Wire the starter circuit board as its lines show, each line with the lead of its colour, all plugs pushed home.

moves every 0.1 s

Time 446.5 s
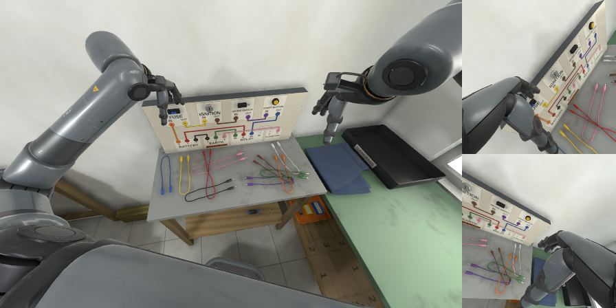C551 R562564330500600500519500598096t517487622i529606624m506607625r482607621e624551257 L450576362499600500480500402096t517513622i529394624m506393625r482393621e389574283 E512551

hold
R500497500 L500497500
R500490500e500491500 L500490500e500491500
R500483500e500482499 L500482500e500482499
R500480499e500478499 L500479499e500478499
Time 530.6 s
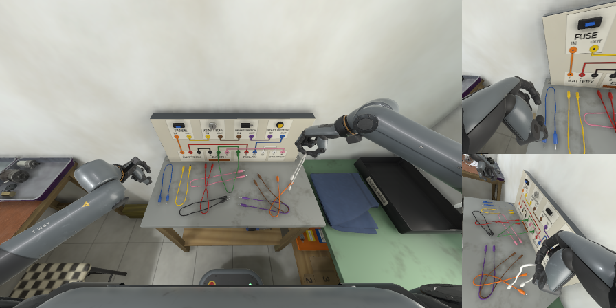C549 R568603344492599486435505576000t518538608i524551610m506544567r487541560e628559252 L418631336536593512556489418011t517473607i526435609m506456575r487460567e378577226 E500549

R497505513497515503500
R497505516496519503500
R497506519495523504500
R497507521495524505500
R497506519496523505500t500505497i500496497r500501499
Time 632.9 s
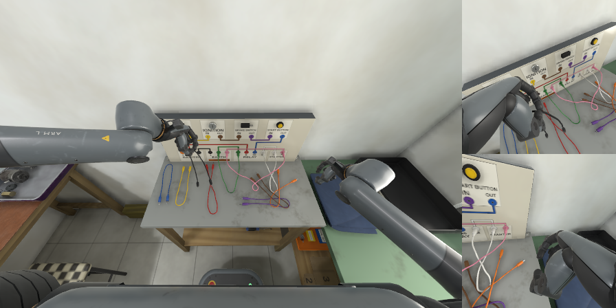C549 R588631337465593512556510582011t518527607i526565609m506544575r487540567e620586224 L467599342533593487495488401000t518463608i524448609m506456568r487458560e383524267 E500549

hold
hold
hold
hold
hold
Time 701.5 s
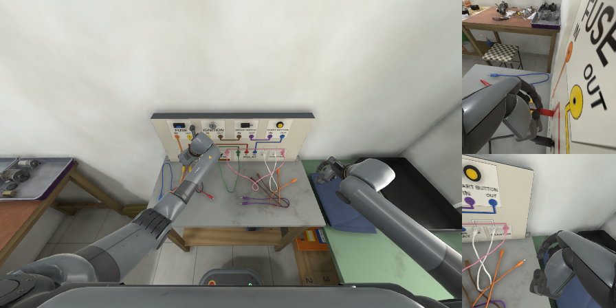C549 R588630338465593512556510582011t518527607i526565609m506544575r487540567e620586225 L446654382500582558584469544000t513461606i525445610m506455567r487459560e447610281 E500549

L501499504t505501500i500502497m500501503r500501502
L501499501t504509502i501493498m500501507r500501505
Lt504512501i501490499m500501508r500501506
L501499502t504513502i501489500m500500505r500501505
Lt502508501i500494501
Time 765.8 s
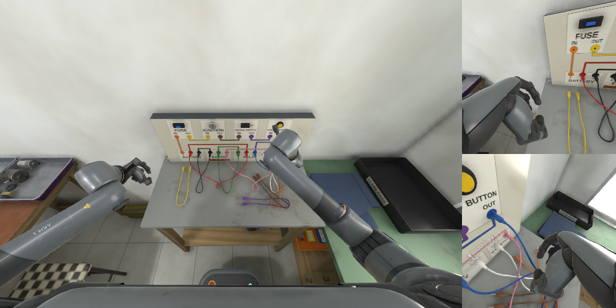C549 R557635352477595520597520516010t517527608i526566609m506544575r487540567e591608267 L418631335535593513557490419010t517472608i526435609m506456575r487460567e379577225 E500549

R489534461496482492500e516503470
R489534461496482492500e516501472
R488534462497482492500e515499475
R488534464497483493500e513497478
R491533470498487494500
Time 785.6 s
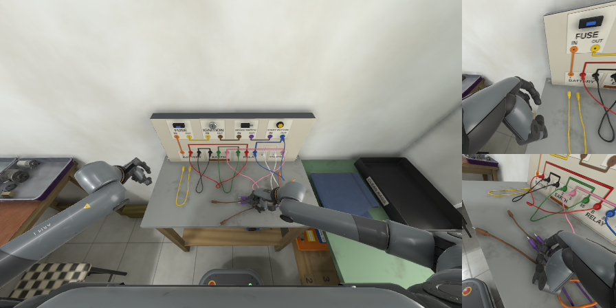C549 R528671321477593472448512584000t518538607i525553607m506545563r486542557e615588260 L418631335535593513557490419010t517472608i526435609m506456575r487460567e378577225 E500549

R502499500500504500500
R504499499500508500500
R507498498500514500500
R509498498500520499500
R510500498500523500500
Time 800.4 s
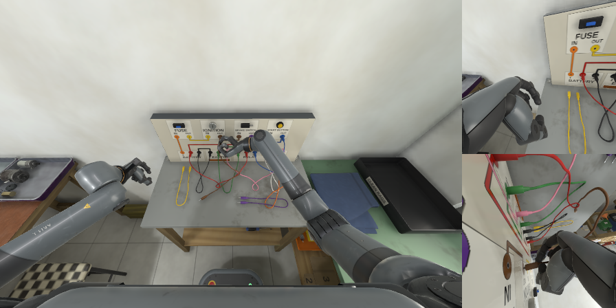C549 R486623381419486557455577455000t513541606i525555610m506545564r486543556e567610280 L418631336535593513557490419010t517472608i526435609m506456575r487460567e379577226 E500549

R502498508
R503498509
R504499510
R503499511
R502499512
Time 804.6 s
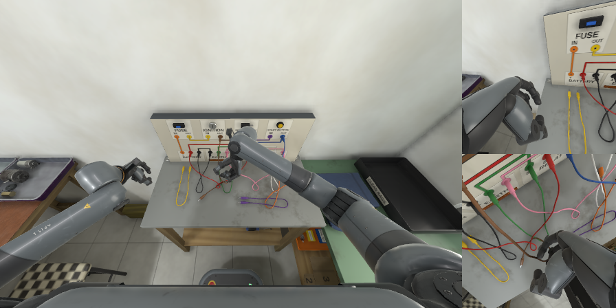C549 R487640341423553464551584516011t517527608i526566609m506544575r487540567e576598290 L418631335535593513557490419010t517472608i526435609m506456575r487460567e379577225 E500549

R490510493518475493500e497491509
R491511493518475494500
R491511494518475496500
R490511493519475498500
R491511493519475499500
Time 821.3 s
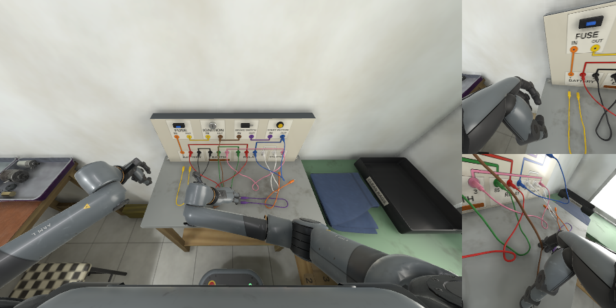C549 R491664328488598516596508526096t517487622i529606623m506607624r482606621e553613276 L418631335535593513557490419010t517472608i526435609m506456575r487460567e379577225 E500549

R500495499
R499490499e503494509
R499484500e513475536
R500479501e516461551
R502475501e513457547
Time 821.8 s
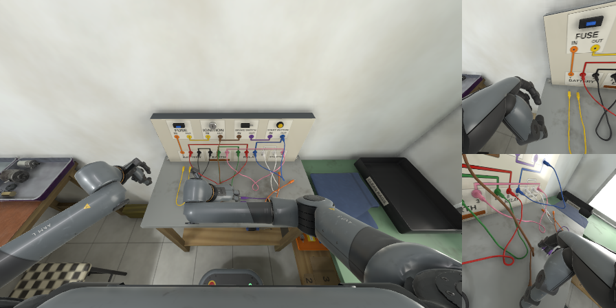C549 R491656328488598517596507526096t517487622i529606623m506607624r482607621e557603288 L418631335535593513557490419010t517472608i526435609m506456575r487460567e379577225 E500549

R502473501e508461536
R501480501e504475520
R500491500e501490507
R500498500
hold
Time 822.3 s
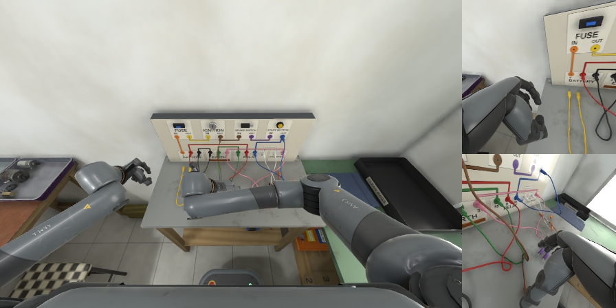C549 R491650329488598516596507526096t517487622i529606623m506607624r482607621e560593298 L418631335535593513557490419010t517472608i526435609m506456575r487460567e379577225 E500549

hold
hold
hold
Rm500493501r500498501
Rm500467495r502478501
Ri500499500m500444474r505447487
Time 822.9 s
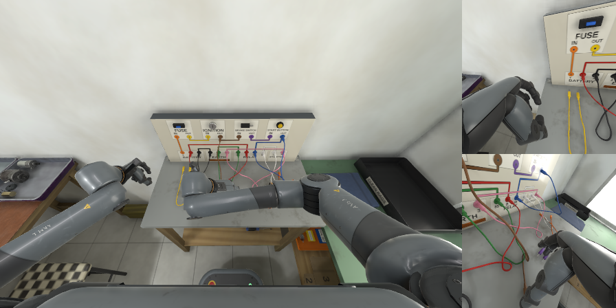C549 R491650329488598516596507526092t517487622i529606623m506585623r483593622e559593298 L418631335535593513557490419010t517472608i526435609m506456575r487460567e379577225 E500549

Rm500449457r505440461
Rm500472461r503459448
Rm500491478r500485460
hold
Rm500499495
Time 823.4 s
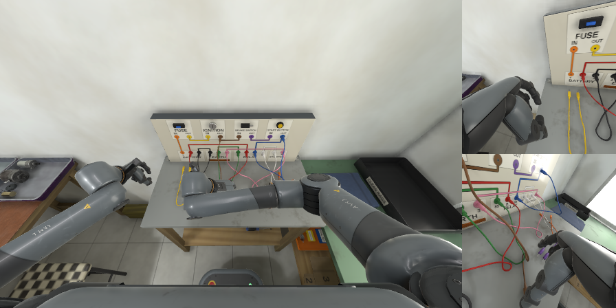C549 R491650329488598516596507526071t517487622i529605623m506544578r487540568e559593298 L418631335535593513557490419010t517472608i526435609m506456575r487460567e379577225 E500549

R500500499t500503501i499492502m500500496r500500498
R498501496501495501500t500508502i499486502
R495501493501489501500t500512502i499484499
R495501491501483501500t500510501i499488495
R494501490502479502500t500510498i499490488
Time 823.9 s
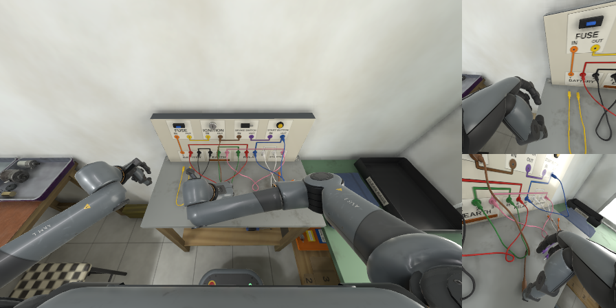C549 R489651325483597515589508545049t517499624i527586622m506544575r487540567e562592299 L418631335535593513557490419010t517472608i526435609m506456575r487460567e379577225 E500549

R494502490502475503500t500510492i499489486e517487507
R494503490502471503500t500512487i499490489e520484508
R496503491502470503500t500512486i499490495e522484506
R497504492501470504500t500511491i499490499e524482505
R498504494500470504500t500510496i499495500e526481503
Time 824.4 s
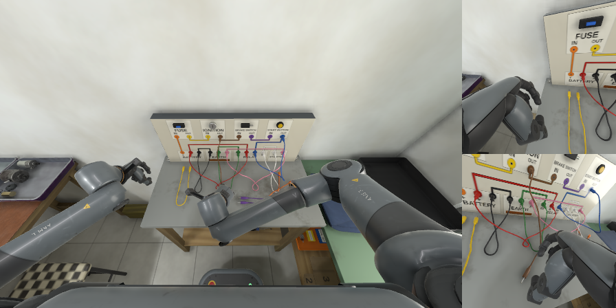C549 R486652320471596506551510585022t517517609i526569609m506544575r487540567e573583302 L418631335535593513557490419010t517472608i526435609m506456575r487460567e379577225 E500549

R500504495500469504500t500509498i499495500e526480502
R500504497500470504500t500503499i500499499e526480501
R500504499500470505500i500496499m500500498r500500499e524481499
R501504501499469505500t500499500i500498500m500499500r500500501e523479498
R503505502498470504500t500503500m500500501r500500501e519479499
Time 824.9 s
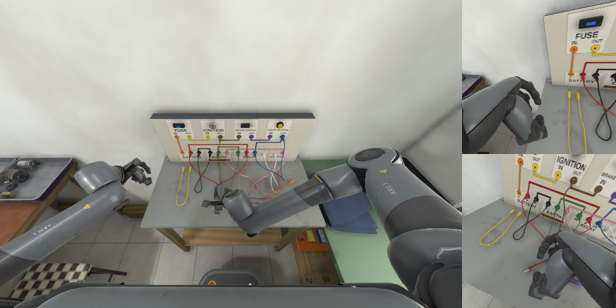C549 R486655318466593486494513599015t517522607i526565608m506543574r487540567e586572302 L418631335535593513557490419010t517472608i526435609m506456575r487460567e379577225 E500549

R503507504498470504500t500504500m500500501e514481500
R503509506498470504500e507482502
R505513508498474503500t501503499i500497499m500500499r500500499
R506517510498480502500t500501500i500501500m500501500
R505518512498488501500t500502499i500498499m500500499
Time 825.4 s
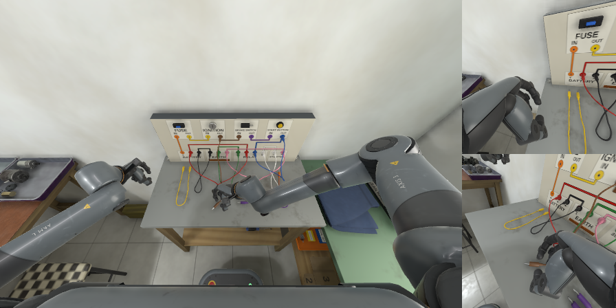C549 R488662321473591468449514585010t518527607i526564608m506544575r487540566e588565304 L418631335535593513557490419010t517472608i526435609m506456575r487460567e379577225 E500549

R504515513t500500501i500502501m500500501
R502509508500499500500
R501503503
hold
hold
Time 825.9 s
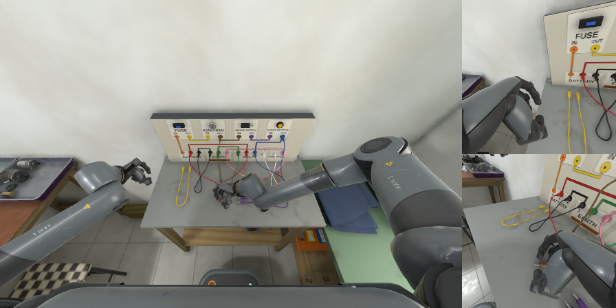C549 R489665324473591467447515584010t518527608i526565609m506544575r487540566e587566304 L418631335535593513557490419010t517472608i526435609m506456575r487460567e379577225 E500549

hold
R500503503500501500500t500503500i500497500
R499507506500502501500t500502499i500498499m500500499
R498514508500502501500t500505498i500496498m500500498r500500499
R499519509500502500500t500501500i500499500m500500499r500500501
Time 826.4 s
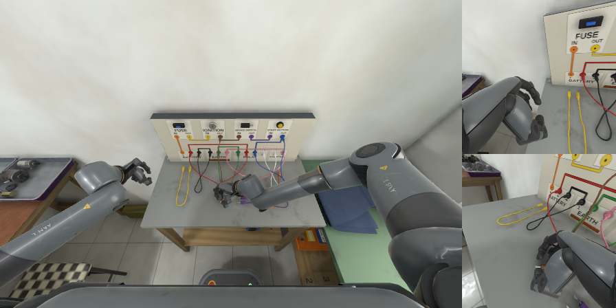C549 R489670327472590468449515585006t518531607i525562608m506544574r487540566e586569304 L418631335535593513557490419010t517472608i526435609m506456575r487460567e378577225 E500549

R500516507500502500500t500501499i500497499r500500499
R499509503t500504498i499495498m500500497r500500497
R500505500t500499500i500501500m500500501r500500501
R501505499t500501500i500498500m500500501r500500501
Rt500499502i500502502r500500502
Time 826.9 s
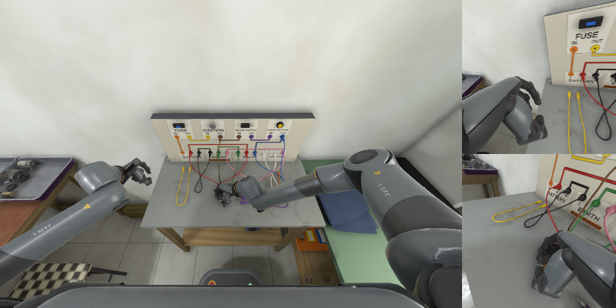C549 R488673329471591469450514586003t518532606i525560608m506543573r487540566e584574303 L418631335535593513557490419010t517472608i526435609m506456575r487460567e379577226 E500549

Rm500500503r500501502
hold
R501504499m500501504
hold
hold
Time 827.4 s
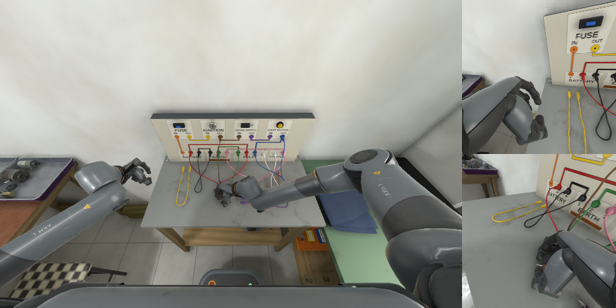C549 R488673329472591469450514586004t518532608i525561609m506544574r487540567e584574303 L418631335535593513557490419010t517472608i526435609m506456575r487460567e379577226 E500549

hold
R501504499t500503500i500497500m500500502
R501503499t500505500i500495500m500500501
hold
Rt500504500i500495500r500499500
Rt500503500i500495500
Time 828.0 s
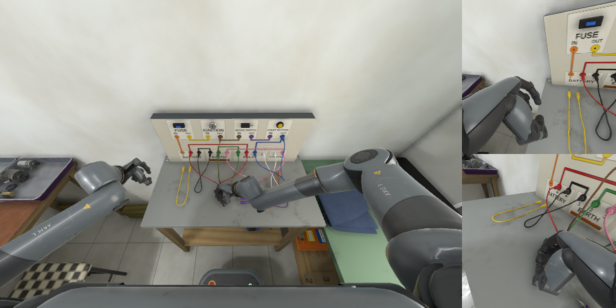C549 R488673328472591469450514586000t518537608i525555609m506543574r487540567e584574303 L418631335535593513557490419010t517472608i526435609m506456575r487460567e379577225 E500549

Rt500503500i500495500
Rt500499500i500495500
Rt500501499i500498499
Rt501504498i500496498m500500499r500501499
Rt501508496i500495496m500500497r500500497
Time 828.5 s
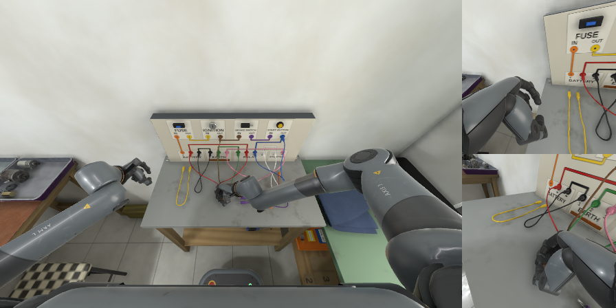C549 R488673328472591469450514586000t518538608i524551609m506544574r487540566e584574303 L418631335535593513557490419010t517472608i526435609m506456575r487460567e379577225 E500549

R499501497
R496499494500501500500i500495497m500500497r500500497
R491498490500502500500m500500497r500500497
R487497488500504500500t501505498m500500497r500500497
R483497485500508501500t501503499i500497498m500500497r500500497e494511498 L500500500
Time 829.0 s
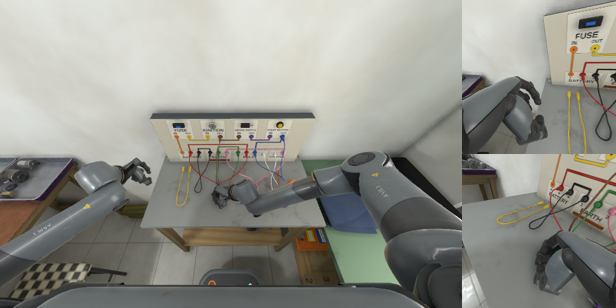C549 R484672324470591470455514588000t516539607i524550608m506544569r487540561e584576302 L418631335535593513557490419010t517472608i526435609m506456575r487460567e378577225 E500549

R479499482499511501500t501502500i500498499m500500497e492516496
R476500483500512500500m500501498r500501499
R474500485500513500500t501502499
R473501487500515500500r500501500
R473501490500515500500m500500501
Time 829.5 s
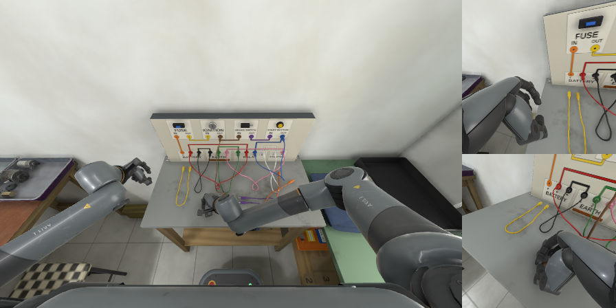C549 R470672316463590478479515597000t516539607i524551609m506544566r487541560e576587299 L418631335535593513557490419010t517472608i526435609m506456575r487460567e378577225 E500549

R477500493500513500500t501503499e478516495
R481500494501510500500e480511497
R487501496501507500500
R491501498500505500500
R495500499500503500500
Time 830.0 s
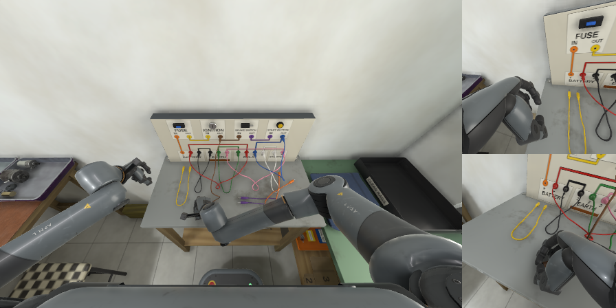C549 R461672314460591484494514599000t516539607i524551609m506544567r487541560e567593297 L418631335535593513557490419010t517472608i526435609m506456575r487460567e379577225 E500549

hold
hold
hold
R497500499500503500500
R493500498500508500500
R488500498500514500500
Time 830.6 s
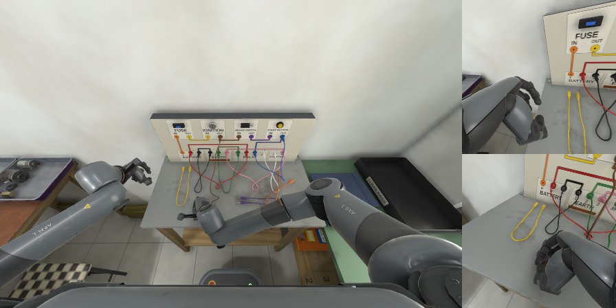C549 R460672313460591487500514599000t516539607i524551609m506544567r487541560e564596295 L418631335535593513557490419010t517472608i526435609m506456575r487460567e378577225 E500549

R483500499500518500500
R481501499500520500500e469514488
R482501500500520500500e468512488
R487500500500516500500e475509489
R491500500500511500500
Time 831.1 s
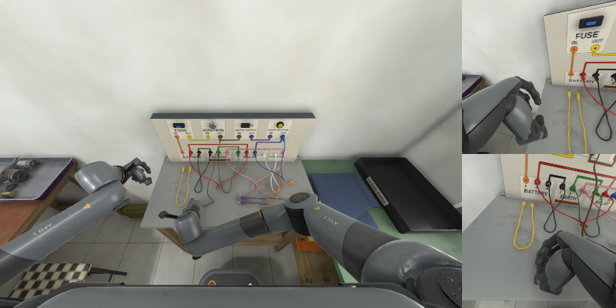C549 R451672314457591501534515593000t516539607i524551609m506544567r487541560e550603289 L418631335535593513557490419010t517472608i526435609m506456575r487460567e379577225 E500549

R496500501501505500500
hold
hold
Rt501502499
Rt500501500i500499500
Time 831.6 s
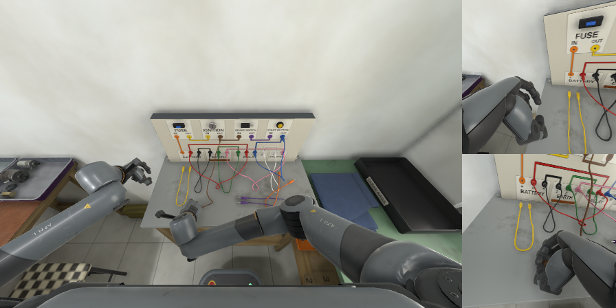C549 R450672314458591504538514591000t516539607i524551609m506544567r487541560e548603287 L418631335535593513557490419010t517472608i526435609m506456575r487460567e379577225 E500549

Rt500499500i500501500
Rt500498500i500502500
Rt500498500i500503500
Rt500497500i500503500
Rt501494500i501507500m500500501r500500501
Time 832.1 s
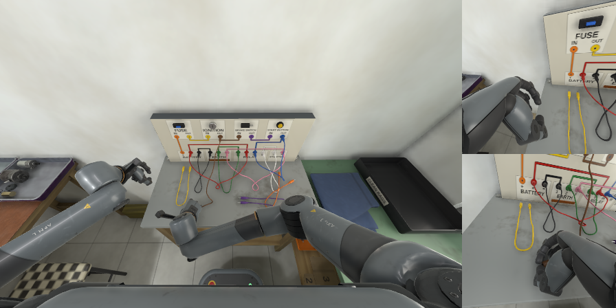C549 R450672314458591504538514592000t516536608i525554609m506544567r487541560e548603287 L418631335535593513557490419010t517472608i526435609m506456575r487460567e379577225 E500549

Rt501489500i501512500m500499504r500499504
Rt501491501i501510500m500500506r500499505
Rt501495500m500500506r500499505
hold
Rm500500504r500500502
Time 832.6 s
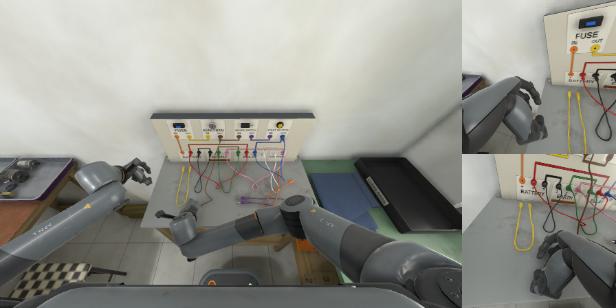C549 R450672314458591504538514592011t517527608i526565609m506544574r487540566e548603287 L418631335535593513557490419010t517472608i526435609m506456575r487460567e379577225 E500549

hold
Rm500500503
R500500500
R501497500m500501501
R502493500499499500500
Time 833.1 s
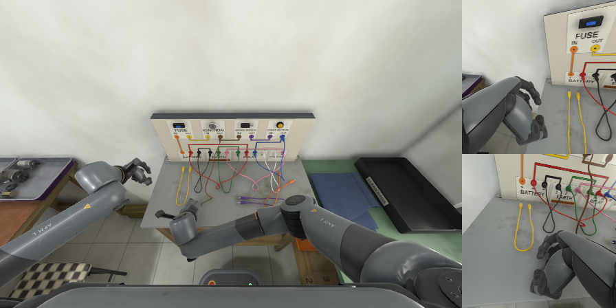C549 R450671314458591503538514592011t517527608i526565609m506544577r487540566e548603288 L418631335535593513557490419010t517472608i526435609m506456575r487460567e379577225 E500549

R504489501499494500500m500500498
R508486501500489500500
R513487502500483500500
R516490502500479500500m500500499e530481517
R516493502500480500500e528480516
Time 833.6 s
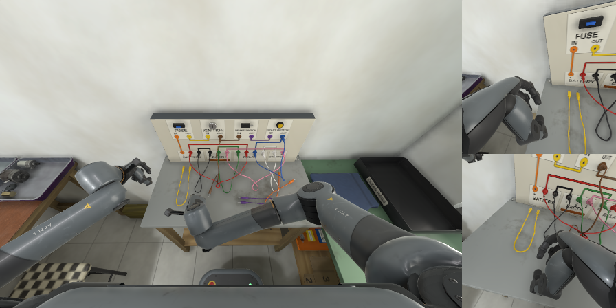C549 R456665314459591491510514598011t517527608i526565609m506544575r487540566e560597294 L418631335535593513557490419010t517472608i526435609m506456575r487460567e378577225 E500549

R513497502500482500500
R509500502499486500500
R506502501499491500500
R504501500
hold
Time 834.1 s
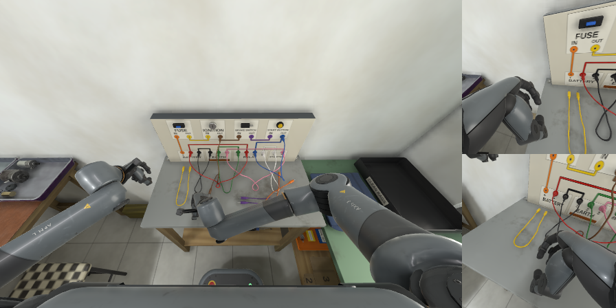C549 R460665315461591483492515599011t517527608i526565609m506544575r487540566e568592298 L418631335535593513557490419010t517472608i526435609m506456575r487460567e379577225 E500549

R500500500
hold
R501500499
R507495498
R516490496
R525485493500501500500e525489501
R532481491e531486500 L502500499500499500500
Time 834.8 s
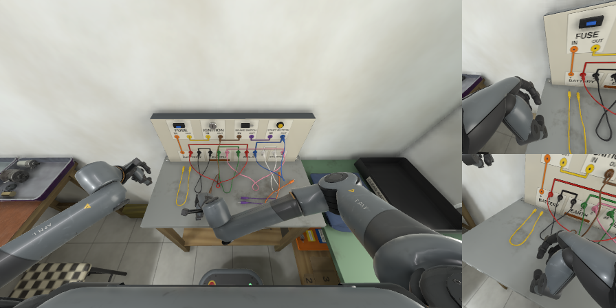C549 R467661313461591484493515599011t517527608i526565609m506544575r487540566e575589298 L418631335535593513557490419010t517472608i526435609m506456575r487460567e379577225 E500549

R539478493500501500500e539483496 L509503499501497500500
R545478494500502500500e544480491 L518507498502495500500
R549481498500502500500e546477487 L527512497504493500500
R551485502500502500500e546474483 L535515497505491500500
R552488505e544471479 L543518497506489500500
